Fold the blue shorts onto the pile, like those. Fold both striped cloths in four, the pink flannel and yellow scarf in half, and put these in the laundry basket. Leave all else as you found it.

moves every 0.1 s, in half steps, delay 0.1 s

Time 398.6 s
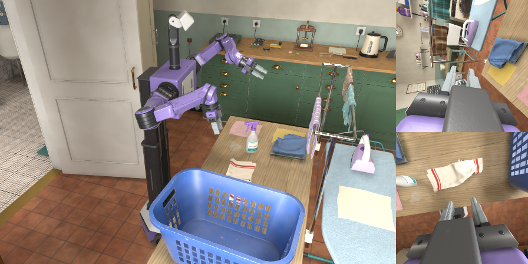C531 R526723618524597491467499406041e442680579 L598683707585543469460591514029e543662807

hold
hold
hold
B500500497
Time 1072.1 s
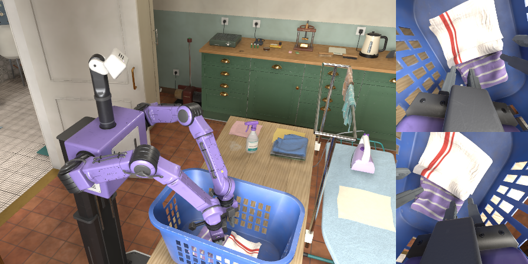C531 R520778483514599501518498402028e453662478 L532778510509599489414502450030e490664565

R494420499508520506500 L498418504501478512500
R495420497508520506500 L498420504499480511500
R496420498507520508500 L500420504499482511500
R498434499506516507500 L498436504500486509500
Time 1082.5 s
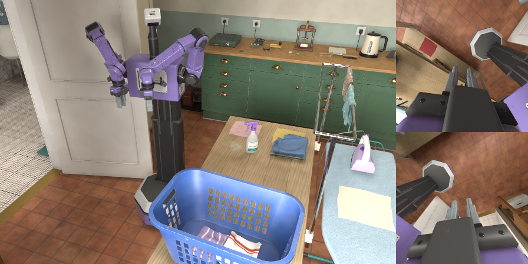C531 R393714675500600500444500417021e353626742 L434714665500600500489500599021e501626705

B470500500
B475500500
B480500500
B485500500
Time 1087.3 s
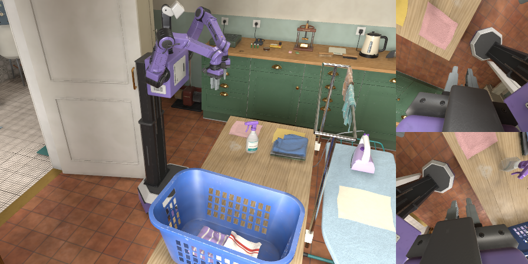C531 R526715731500600500577500436021e457626697 L540715770500600500400500501021e509627841

R555558523500490500500 L555558519500512500500
R562562524500490500500 L561562520500512500500
R560564523500490500500 L560562519500512500500
R556564521501490498504 L554564516500512500505
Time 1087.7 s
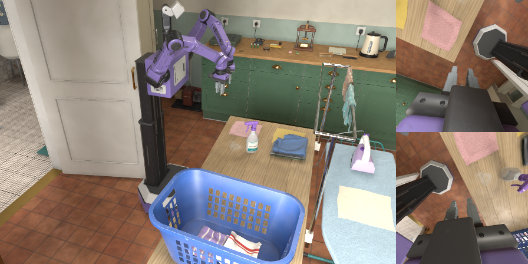C531 R537726735499600500581501441024e471631701 L551726774500600500400500509024e518632840

R553568520501488498500 L553566514498512499500
R553572518501488498503 L553572514501514498500
R555576519501488498500 L556576513501514498500
R558580518499488497500 L557580511500514500505
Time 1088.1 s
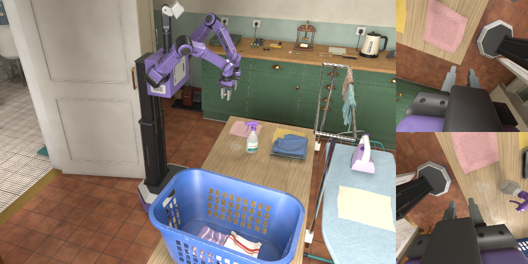C531 R546737738499600500585501447031e481638704 L560738776500600500401500516029e525637838

R557584515499486497500 L554582507498514499500e553556491
R554588512500486500505 L552586506498516499503
R553590509500486500500 L549588503501516498500
R550592506501486498503 L548590500501516498500
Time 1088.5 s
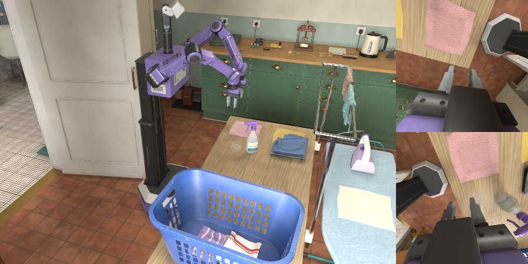C531 R557755741499600500589501455036e496653709 L571756778499600500404499527037e537650835

R548594500499486497500 L545592494501516498500
R546594497499488497500 L542594491498514499505
R543600493499490497500e535596510 L539598487498510499500
R542604491501494498504 L540602485498506499500
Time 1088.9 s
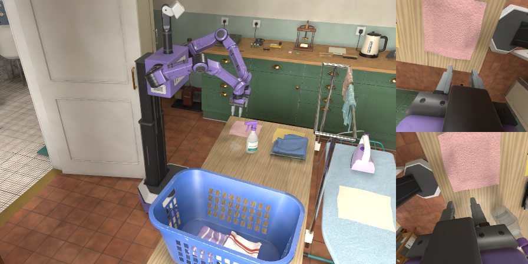C531 R566773741499600500593500463039e504670712 L580773777499600500407499535042e544664829

R540608490501498498500 L537606482
R537608486 L533606480499500497503
R529598489 L526596481
R521582492 L519580487
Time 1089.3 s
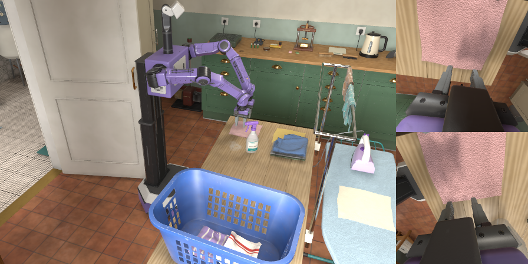C531 R573793739499600500593501463043e507691715 L586793774500600501407499537045e547681822

R513560495 L510558492e503560488
R505542498499500497503 L504540495e503544495
R503528499 L501526498e503528495
R501522498 L501522498500500500500
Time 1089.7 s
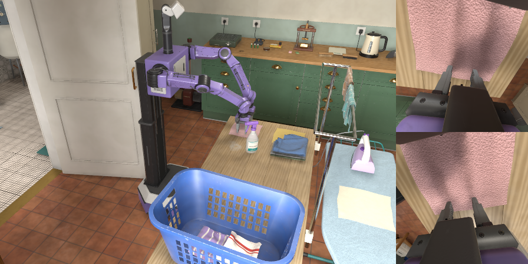C531 R574802739500600500593500464046e507702718 L588802773500600500407500536045e548691820

R501516498 L500516500
R500512500 L500510500
R500506500 L500506500
R500504500500500500497
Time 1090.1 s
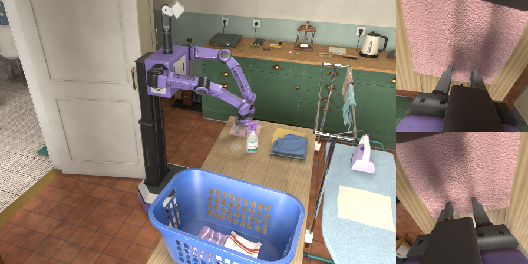C531 R574804739501600500593499463046e506704719 L588804772500600500407500537045e547693819

R500504500500500500496
hold
R500504500499500502503
L500504500
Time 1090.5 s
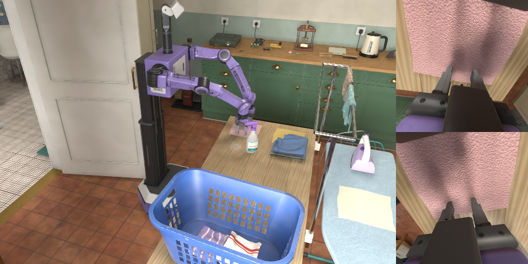C531 R574804739500600500593500463045e506704719 L588804772500600500407500537045e547693819

hold
hold
R488504503 L483504503
R471504506 L466504506
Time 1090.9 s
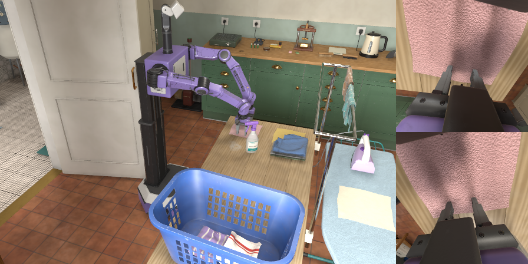C531 R574804739500600499593500463046e506704719 L587804772500600500407500537045e547692819

R451504511502498501500 L447504511500498500500
R435502512502496501500 L434504514
R429502511 L427504515499496502500
R429504511500498500500 L427504515
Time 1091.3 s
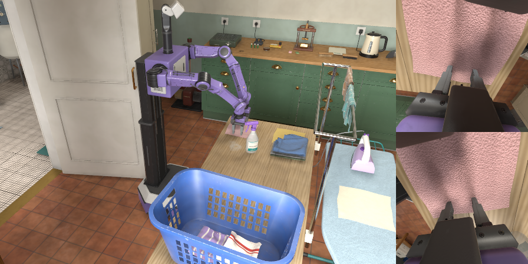C531 R564804741501600500594500465046e507692716 L577804775501600500406501535045e547685819

R439504509499498502500 L435504512501496503500
R450504508e497472492 L447504511
R469504505e497486492 L466504506
Re499496497
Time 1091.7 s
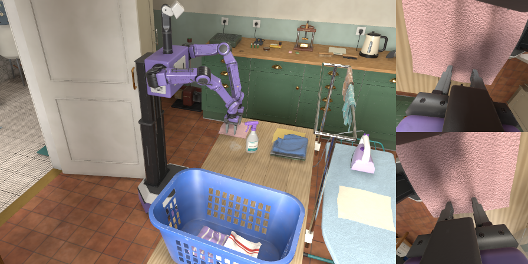C531 R555804742500600500594499466046e507686716 L568804776500600500406500534045e546680818

L495504502
hold
hold
hold
hold
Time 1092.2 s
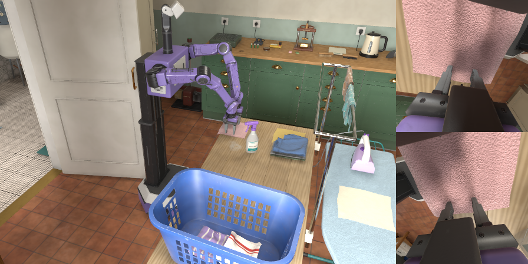C531 R555804742500600500594500466046e507686715 L567804776500600500406500534045e546679817

R497494501 L497494501
R500484500 L499486502
R506478496 L505478498
R519476491502500501500 L519476493499500502503
R551480480501500503500 L551478480501500503503
